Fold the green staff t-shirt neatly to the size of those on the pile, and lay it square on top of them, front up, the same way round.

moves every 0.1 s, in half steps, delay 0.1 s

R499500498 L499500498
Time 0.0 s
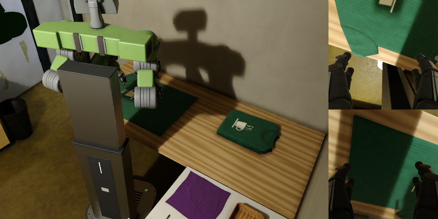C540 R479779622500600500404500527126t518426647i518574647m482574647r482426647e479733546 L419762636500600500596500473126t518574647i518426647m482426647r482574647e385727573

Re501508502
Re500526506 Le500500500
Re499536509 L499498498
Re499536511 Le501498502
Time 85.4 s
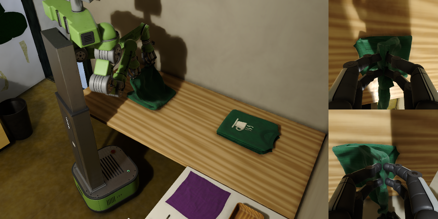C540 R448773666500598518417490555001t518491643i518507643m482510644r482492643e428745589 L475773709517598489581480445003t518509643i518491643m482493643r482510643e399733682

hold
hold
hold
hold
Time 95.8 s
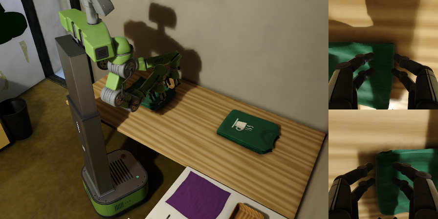C540 R489809644491599506418489556038t518473647i518527647m482526646r482474646e450763579 L515809686492599505582510444038t518527646i518473647m482473647r482526647e443748666

Rm500501500
hold
hold
hold
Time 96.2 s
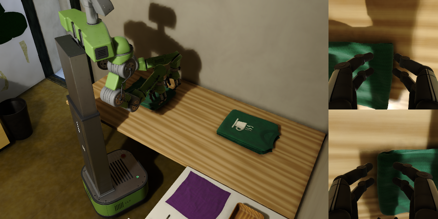C540 R489809643492599506418490556040t518472647i518528647m482528647r482472646e450763579 L515809686492600505582510444040t518528646i518472647m482472647r482528647e444748666

R496514499501500502500 L503514495503500503500
R489528499504500505500 L507528489504500505500
R491538499504500507500 L505536490504500507500
R497538499504500507500 L501536496504500507500
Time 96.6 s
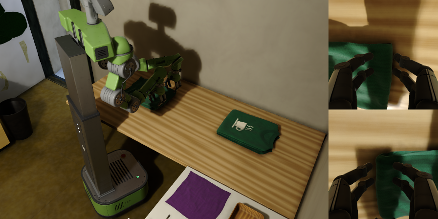C540 R488812643490599507418488556040t518472647i518528647m482528647r482472646e450765578 L516812685490599507582512444040t518528646i518472647m482472647r482528647e446748666

R499536498504500505500 L497536499504500505500
R497534499505500503500 L497534499503500503500
R497530499503500501500 L497530499
R497526499 L498526501
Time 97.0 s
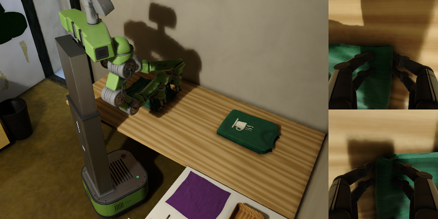C540 R488821643486598510419483555040t518472647i518528647m482528647r482472646e449768577 L516821684485598510581518445040t518528646i518472647m482472647r482528647e449748665

R498520501 L498520501
R498516501 L498514501
L497508499
hold
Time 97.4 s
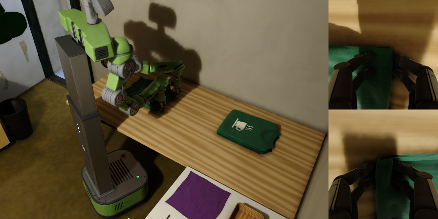C540 R488824644486598510419482555039t519472647i518528646m482527646r482472646e449769577 L516824684485598510581518445039t518527646i518472646m482472647r482528646e450749665

Rm500501500
hold
Lt501501501
Rt500501500i500499500m500499500r500501500 Lm500501500r500500501
R496506499t500507499i500490498m500490498r500510498 L494506502t500493499i500511498m500511498r500490498
R494506502t500515495i500478493m500478493r500522493 Lt500485495i500523493m500523493r500478493
Rt500525491i500465485m500465485r500535485 L492506502t500475490i500535485m500535485r500466485
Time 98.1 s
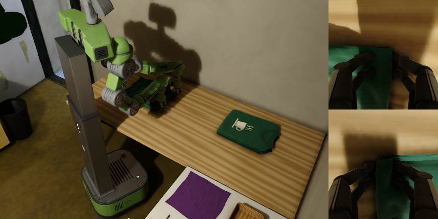C540 R488825644486598510419483555036t518474646i518526646m482526646r482474646e449769577 L516824684486598510581517445037t519526646i518473646m482473646r482526646e450749665

R496502501t500525489i500464482m500465482r500534482 L492504502t500476490i500535484m500534484r500467484
R494502500t500515494i500478490m500477489r500522490 Lt500486495i500521491m500521491r500480491
R494502500t500508498i500486496m500484495r500514496 L494502502t500492498i500513496m500514495r500486495
R494502500t500505500i500491498m500489497r500509499 L492504502t500495499i500508498m500510497r500490498
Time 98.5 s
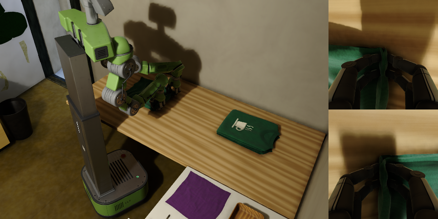C540 R487825644486598510419482556004t518489642i518509641m482512642r482491641e449769577 L515825685486598510581517445005t518511642i518491641m482489642r482510641e449750665

R492502502t500506499i500490497m500488496r500510498 L491504505t500495499i500508498m500510497
Ri500491497m500489496r500510497 L491504505i500507499m500509498r500490498
R492504502t500508497i500489496m500486495r500513496 L491504505t500490497i500512496m500514495r500485494
R492504500 L491506505t500488495i500516494m500517493r500481492
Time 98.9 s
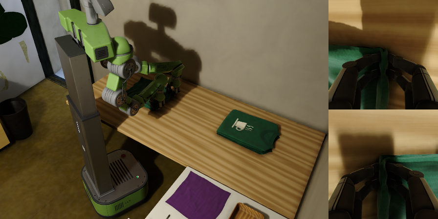C540 R487825645486598510419482556005t518488644i518509643m482512644r482489643e449769577 L515824685486598510581517445006t518512644i518490642m482489643r482512644e449750665

R492504500t500512495i500483492m500481491r500518492 L489506506t500483492i500522489m500524488r500474487
R492504500t500517492i500476488m500474486r500525487 Lt500482491i500524488m500525487r500473486
R492506502t500523488i500469481m500467479r500532480 L489506506t500476487i500530481m500532480r500466479
R490506503t500528483i500462473m500460471r500539473 L489506506t500471482i500537473m500539472r500459471
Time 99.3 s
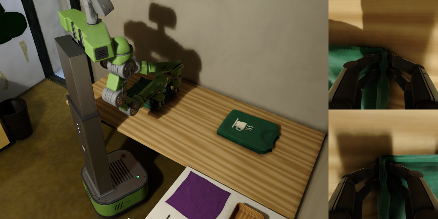C540 R486825645486598510419482556004t518489644i518509643m482511644r482490643e449769577 L514824686486599510581517445004t518511644i518491643m482490643r482511644e448751666

R490504503t500529482i500462472m500459470r500539472 L487506506t500471481i500538472
R490504503i500461472r500539472 L489506506t500471481m500539471
R490504503 L489506506r500459471
L491506505
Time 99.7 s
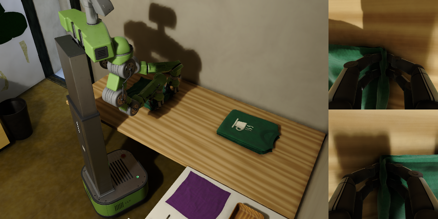C540 R485825646486598510419482556003t518490644i518509643m482511644r482491643e449769577 L513824686486598510581517445003t518510644i518491643m482491643r482511644e447751666

Ri500461471
hold
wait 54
R496490499497500497500 L494492502497500499500
R496476499493500492500 L494476502496500495500
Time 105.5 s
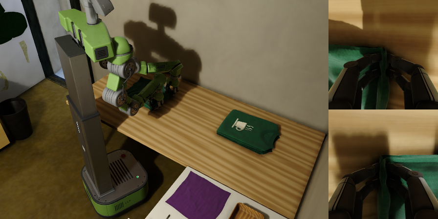C540 R484825646486598510419482556003t518490644i518509643m482511644r482491643e449769577 L513824687486598510581517445003t518510644i518491643m482491643r482511644e446751666

R496464499492500488500 L496464501495500491500
R497458499491500486500r500539472 L497458499493500490500
R499454498491500486500 L499454498493500490500
R501454496489500487500 L501452497493500490500
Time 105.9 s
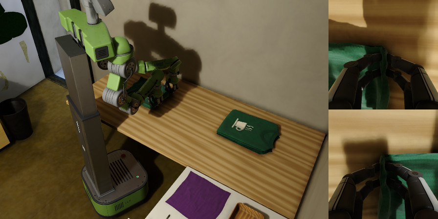C540 R484818646493600505418491556002t518490644i518508643m482511644r482491643e449767578 L513818687491599506582511444002t518510644i518492643m482491643r482511644e442752666

R505452494489500485500 L505452496493500490500
R508452493488500483500 L509450495492500488500
R515450493488500481500 L516448491492500488500r500459470
R522450489488500481500r500540471 L521448487489500487500
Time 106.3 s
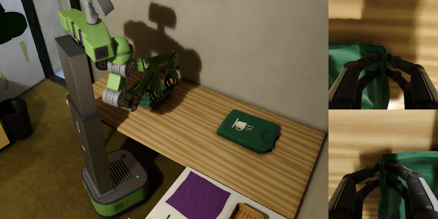C540 R486808645504600498418505556002t518490644i518508643m482510644r482491643e449763579 L514808686500600501582501443002t518510644i518492643m482491643r482511644e439751667

R527448485487500479500 L529448485489500487500
R532448482489500478500 L533448483489500485500
R536446480489500478500 L536446480491500484500
R537448478490500480500 L538446480491500484500m500539472
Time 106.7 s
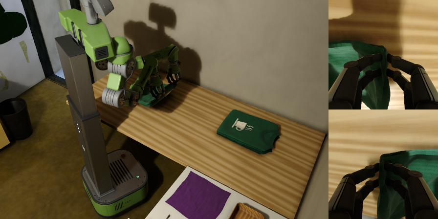C540 R491799642517598490419520555002t518490644i518508643m482510644r482490644e449757581 L519799683508600494582490444002t518510644i518492642m482491643r482511644e440748668

R538448480490500482500t500529481i500462472 L540446479491500486500
R540448479491500484500 L540448479492500488500
R541448479493500485500 L540448479492500488500
R541450477493500485500e506490506 L541448479492498488500i500537473r500458469
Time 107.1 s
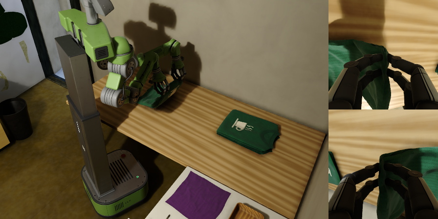C540 R501786637531594483423535553002t518490644i518508643m482510644r482490644e450751582 L529786678519597487580477445002t518510644i518492642m482492643r482511644e444745668

R543450476494500487500 L543448476494498489500
R545448477496500487500r500541470 L545450475494498489500
R547450475496500489500 L547450477496498489500
R547452475496500489500 L545450475496498489500
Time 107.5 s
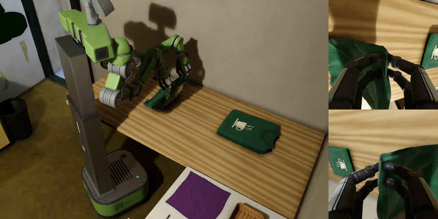C540 R509777633538590480426543552002t518490644i518508643m482509644r482490644e451748583 L537777674526595484579470447002t518510644i518492642m482492643r482511645e450740668

R547452475497500490500 L545450475496498489500
R545450475497500490500 L545452475496498489500
R545452475498498492500 L545452475496498489500
R545452475496498493500 L543452476496498489500
